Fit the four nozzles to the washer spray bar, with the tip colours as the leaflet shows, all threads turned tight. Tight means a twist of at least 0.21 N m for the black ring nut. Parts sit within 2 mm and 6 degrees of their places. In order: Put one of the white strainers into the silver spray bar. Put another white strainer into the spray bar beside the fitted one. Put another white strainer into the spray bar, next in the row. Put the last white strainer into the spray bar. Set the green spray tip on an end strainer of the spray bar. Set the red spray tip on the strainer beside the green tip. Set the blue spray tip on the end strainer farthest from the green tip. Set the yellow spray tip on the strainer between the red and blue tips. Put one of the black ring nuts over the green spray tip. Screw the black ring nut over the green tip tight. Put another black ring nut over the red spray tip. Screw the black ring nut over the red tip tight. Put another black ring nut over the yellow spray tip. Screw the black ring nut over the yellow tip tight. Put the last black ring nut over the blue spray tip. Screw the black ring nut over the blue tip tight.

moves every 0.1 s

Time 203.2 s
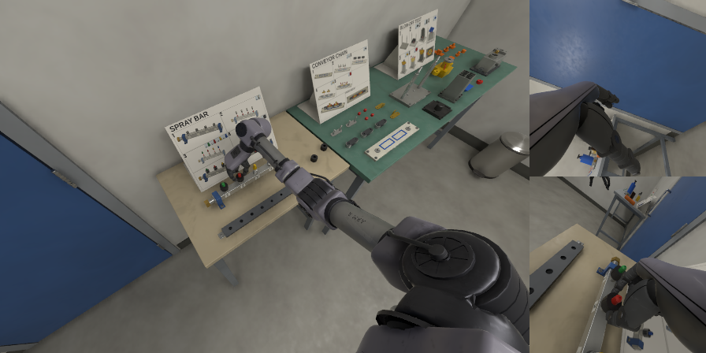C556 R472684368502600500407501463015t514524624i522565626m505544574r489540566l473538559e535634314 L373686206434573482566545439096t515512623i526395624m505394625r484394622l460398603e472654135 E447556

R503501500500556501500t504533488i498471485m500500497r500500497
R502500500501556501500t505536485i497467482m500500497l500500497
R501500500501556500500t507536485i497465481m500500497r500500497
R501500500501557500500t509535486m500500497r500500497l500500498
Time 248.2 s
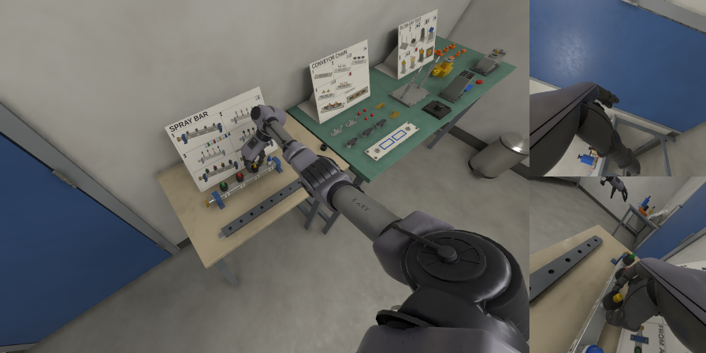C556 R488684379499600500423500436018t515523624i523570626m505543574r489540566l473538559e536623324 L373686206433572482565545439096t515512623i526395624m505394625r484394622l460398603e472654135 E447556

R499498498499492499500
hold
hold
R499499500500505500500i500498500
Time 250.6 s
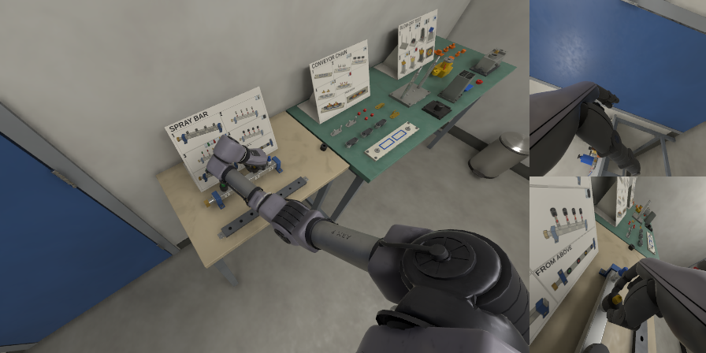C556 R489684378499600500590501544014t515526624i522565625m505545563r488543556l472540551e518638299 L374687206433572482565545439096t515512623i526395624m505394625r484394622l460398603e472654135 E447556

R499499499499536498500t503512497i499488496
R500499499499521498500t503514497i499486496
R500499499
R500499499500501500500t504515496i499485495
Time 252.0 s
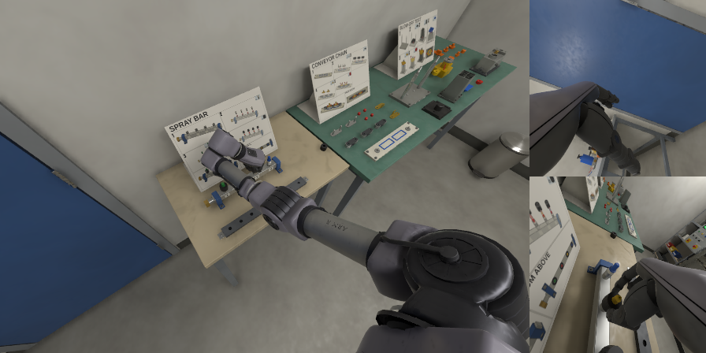C556 R489678378500600500597500525014t515526624i522566625m505545563r488543556l472540551e511623306 L375681206434572481566545439096t515512623i526395624m505394625r484394622l460398603e474648135 E447556

R500499500500481500500i500501500
R500500501500473500500
R500501501500461500500t500499500i500500499
R501501500500452500500t500499500i500500499
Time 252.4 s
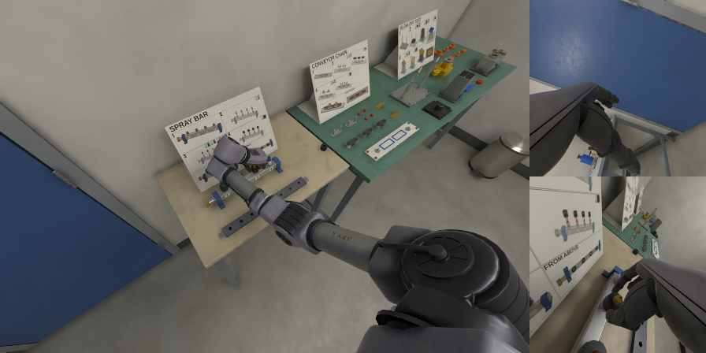C556 R488684378500600500574500567017t515525624i522568625m505545563r488543556l472540551e518639298 L373686206434573482566545439096t515512623i526395624m505394625r484394622l460398603e472654135 E447556

R502501500500449500500t500498500i500501500
R501500501500449500500t500499500
R499500502500448501500
R500500502500448501500m500500502r500499502l500499501
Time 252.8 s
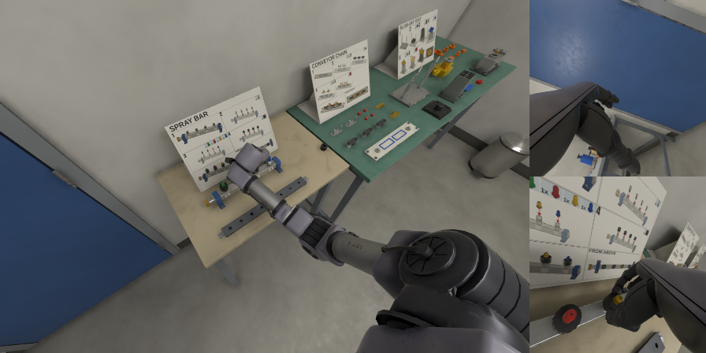C556 R489678379501600499507500600018t515523624i522569626m505545563r488543556l472540551e537644294 L375681206434573482566545439096t515512623i526395624m505394625r484394622l460398603e474648135 E447556

R500500501500447501500m500499506r500499505l500499504
R500500501500448501500i500501500m500498507r500499505l501498506
R499500501500448501500m500499507r500499505l500498506
R499500502499448501500m500500506r500499505l500499504
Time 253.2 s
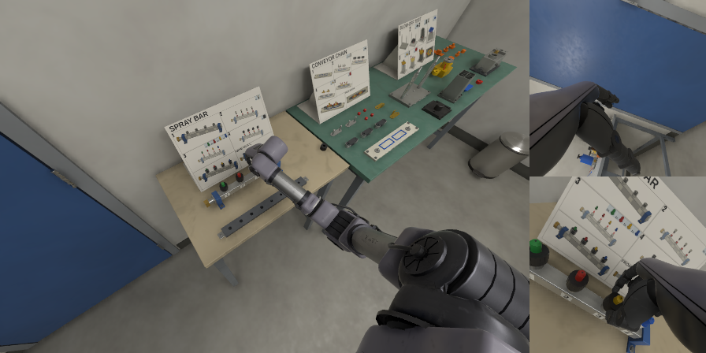C556 R489678379501600501435500576018t515523624i523570626m505543571r488542562l473538557e556644299 L375681206434573482566545439096t515512623i526395624m505394625r484394622l460398603e474648135 E447556

R499500501499448501500r500499504l500500503
R499500501499448501500r500499503l500500502
R499499501498447501500m500500501r500499502
R499499501498448501500
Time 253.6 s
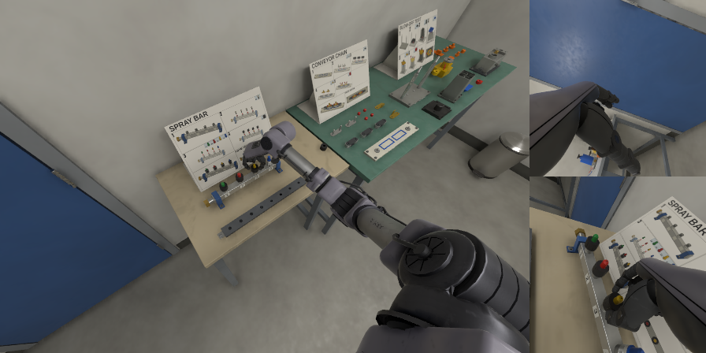C556 R488678380501600501400501510018t515523624i523570626m505543574r489540566l473538559e560635312 L375681206434572481566545439096t515512623i526395624m505394625r484394622l460398603e474648135 E447556

R499499501499449501500
R499499500499449500500
R499499499498455500500
R498498498498463500500
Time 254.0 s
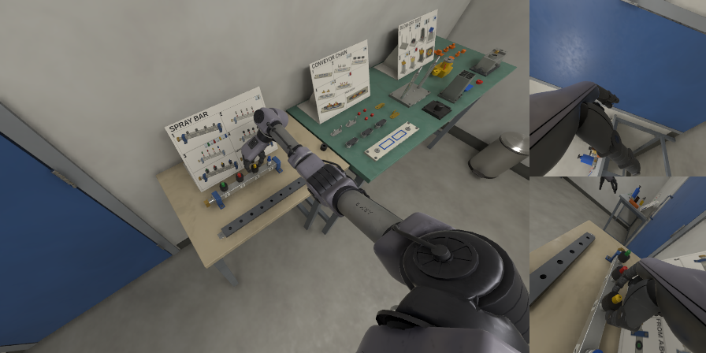C556 R488678380500600501414500449018t515523624i523570626m505543574r489540566l473538559e542622323 L375681206434572481566545439096t515512623i526395624m505394625r484394622l460398603e474648135 E447556

R499498498499479499500
R500499498
R501500498499499499500
hold
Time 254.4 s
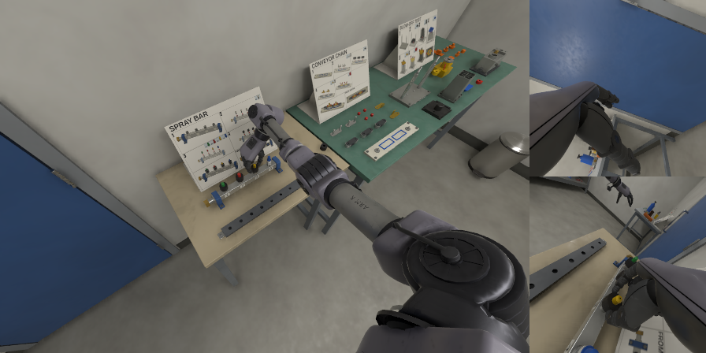C556 R488678379500600501425500434018t515523624i523570626m505543574r489540566l473538559e534615325 L375681206434572481566545439096t515512623i526395624m505394625r484394622l460398603e474648136 E447556

R499500500499501500500t500501500i500498500
R500500500499505500500t500504500i500495500
R500500500499510500500
R501501500500518499500i500497499
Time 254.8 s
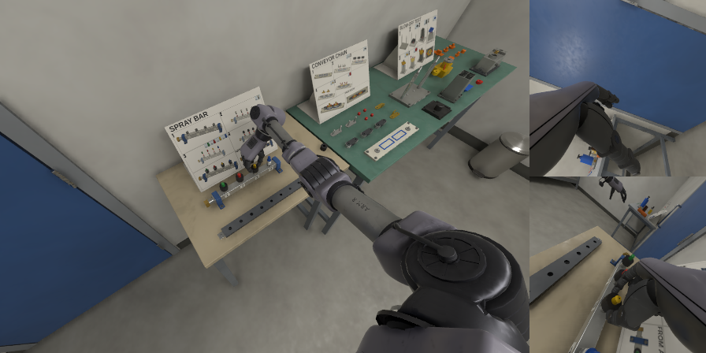C556 R488678380500600500419500442016t515524624i522566626m505543574r489540566l473538559e536617325 L375681206434573481566545439096t515512623i526395624m505394625r484394622l460398603e474648135 E447556

R501501500500526500500t501511498i499490497m500500497r500500497l500500498
R502501500500538500500t502518495i499484494
R502501500500547500500t503520494i499483494m500500497r500500497l500500497
R501501499500552501500t504520494i499481493m500500497r500500497
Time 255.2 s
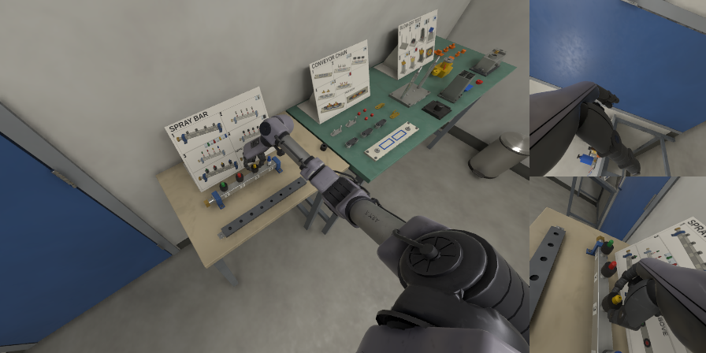C556 R489678380501600499400501498012t513527624i522565625m505543571r489540563l473538557e553630318 L375681206434573482566545439096t515512623i526395624m505394625r484394622l460398603e474648135 E447556

R501500499501554501500m500500497l500500498
R501500499501552501500m500500497r500500497l500500498
R501500499501553501500t506518495i499482494m500500497r500500497l500500498
R501500499501553500500
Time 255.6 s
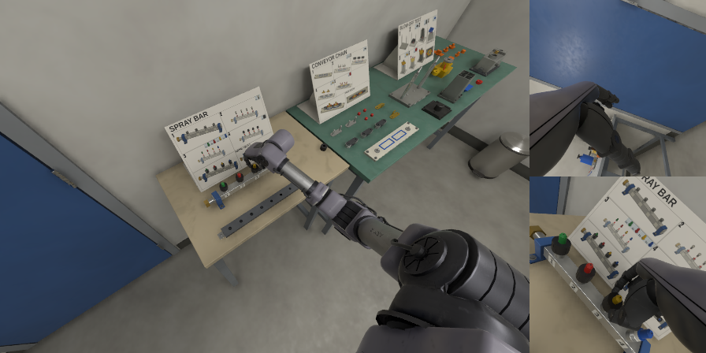C556 R489678380500600499427501568012t513527624i522566625m505543567r489540559l473538554e561640305 L375681206434573481566545439096t515512623i526395624m505394625r484394622l460398603e474648135 E447556

R500500499501553499500t506517496i499483495m500500497r500501497l500501498
R500500499500553499500t505516496i498484495m500500497l500501498
R500500498500553499500t505515496l500501498
R500500498501553499500t505514496i499485495m500501498r500501499l500501498
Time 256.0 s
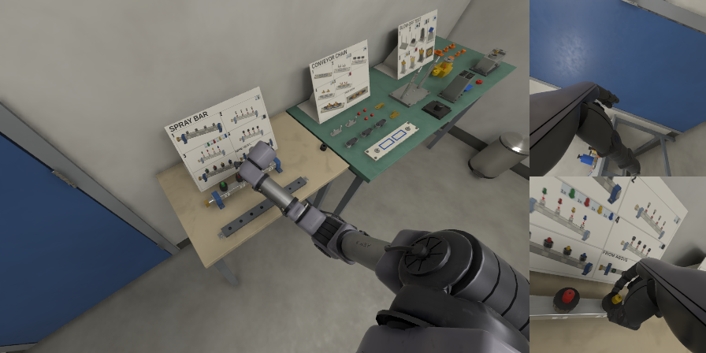C556 R490678379499600499496501600013t514527624i522566625m505544564r488541557l473539552e546645295 L375681206434572481566545439096t515512623i526395624m505394625r484394622l460398603e474648135 E447556

R499500498501554499500t504512497i499487496
R499500498500553499500m500501499r500502499l500501499
R498500499500553498500t503511497
R498500499500553498500t503512497
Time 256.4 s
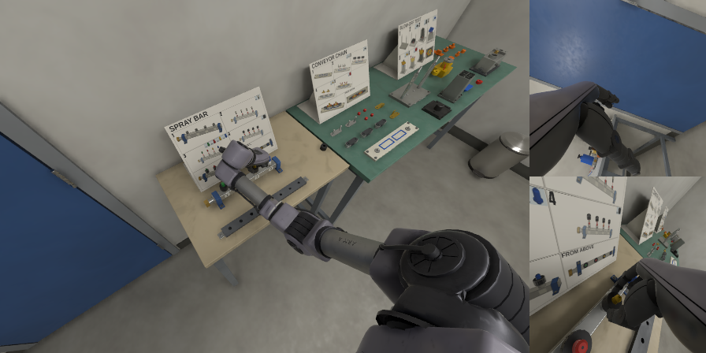C556 R489678379499600500567501574014t514526624i522566625m505545563r488543556l472540551e527640296 L375681206434572481566545439096t515512623i526395624m505394625r484394622l460398603e474648136 E447556

R498500499500552499500
R499500499500545499500t504514497i499485496
R499499499499536499500t505515496i499485495
R499499499499522499500
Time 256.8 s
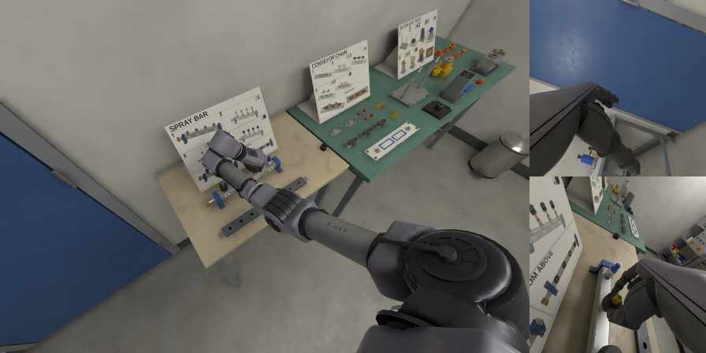C556 R489678378499600500597501523014t515527624i522566625m505545563r488543556l472540551e512624305 L375681206434572481566545439096t515512623i526395624m505394625r484394622l460398603e474648135 E447556

hold
hold
Rt503512497i499488496
Rt502507498i499493498
